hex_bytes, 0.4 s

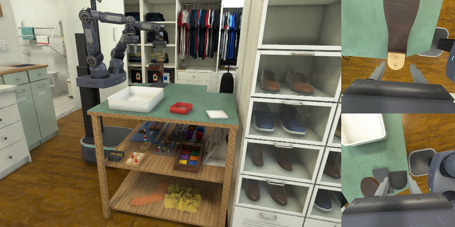R -297 122 1732, 0 100 0, -95 0 32, 49. L -94 164 1948, 0 100 0, -97 0 23, 68. Base. Camera 1243, 0 34 94, 100 -1 0

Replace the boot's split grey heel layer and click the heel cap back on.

5586B781E7FF7FC7E8A53542B347A2800800800615800800800
